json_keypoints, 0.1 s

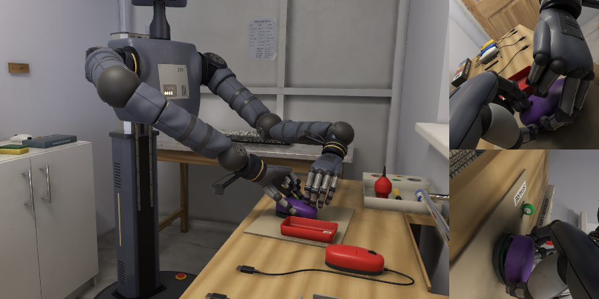R 610 -15 35, 73 22 -65, -29 96 0, 50, tips 17 14 125, 23 80 125, 5 79 125, -10 42 56, -22 42 51. L 637 10 49, -6 -27 -96, -28 93 -25, 26, tips 15 -26 124, 21 -66 124, 4 -68 125, -12 -68 122, -27 -70 109. Base. Camera 1113 -862 358, -66 73 -18, 74 67 1
{"right": {"points": [522.4, -41.4, 112.1, 620.2, -48.7, 34.6, 599.9, 18.6, 34.5], "thumb": [16.6, 13.8, 124.9], "index": [22.6, 79.6, 125.3], "middle": [5.1, 78.5, 125.3], "ring": [-10.1, 42.2, 56.2], "little": [-22.0, 42.4, 50.9]}, "left": {"points": [644.3, 43.2, 164.7, 631.0, 31.6, 43.7, 643.9, -11.2, 55.2], "thumb": [15.1, -25.9, 124.4], "index": [21.3, -65.6, 124.1], "middle": [3.9, -68.4, 124.8], "ring": [-12.4, -67.9, 121.7], "little": [-27.3, -69.9, 109.5]}, "base": [0.0, 0.0, 0.000]}

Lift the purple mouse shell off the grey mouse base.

{"right": {"points": [523.0, -41.0, 113.7, 619.0, -41.0, 36.4, 602.9, 12.2, 36.5], "thumb": [22.2, 73.1, 96.5], "index": [20.5, 46.1, 115.5], "middle": [5.0, 46.8, 112.1], "ring": [-10.2, 42.4, 56.0], "little": [-21.7, 42.4, 50.8]}, "left": {"points": [643.8, 40.9, 148.6, 628.4, 35.5, 27.3, 642.3, -9.2, 37.0], "thumb": [15.2, -25.5, 124.5], "index": [20.3, -70.6, 127.1], "middle": [3.9, -67.8, 125.0], "ring": [-12.5, -67.8, 121.7], "little": [-27.2, -69.7, 109.5]}}
